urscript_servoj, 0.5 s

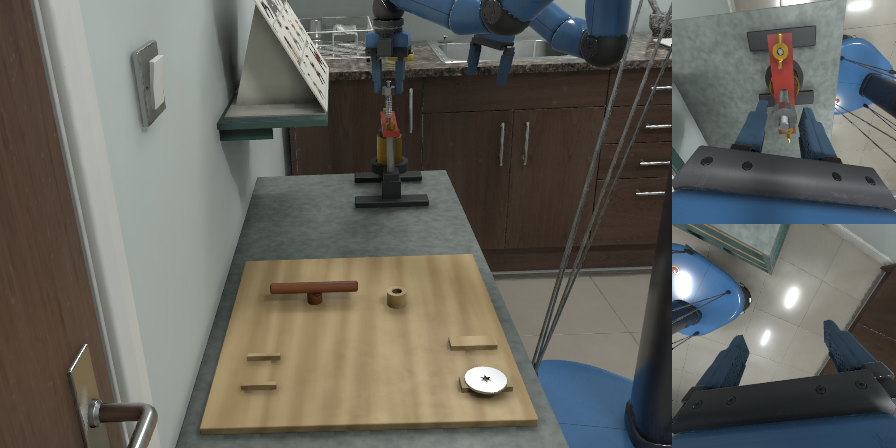R joints 46 -10 126 7 -111 90, 307 -412 1031, 15 1 -99, 72 -69 11, 94. L joints -39 39 63 0 -102 124, 528 -149 1057, 0 0 -100, -100 9 0, 40. Torso joints 841. Base. Camera 335 1395 1408, 19 -89 -40, -98 -19 -4
servoj([0.8010, -0.1683, 2.2074, 0.1260, -1.9349, 1.5791]) # right
rq_move(0) # right
servoj([-0.6848, 0.6893, 1.0970, -0.0030, -1.7867, 2.1649]) # left
rq_move(145) # left
set_torso([0.841])
set_base([0.000, 0.000, 0.0000])

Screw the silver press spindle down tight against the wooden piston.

servoj([-0.6836, 0.6835, 1.1062, -0.0004, -1.7847, 2.9342]) # left
rq_move(200) # left
set_base([0.000, 0.000, -0.0003])
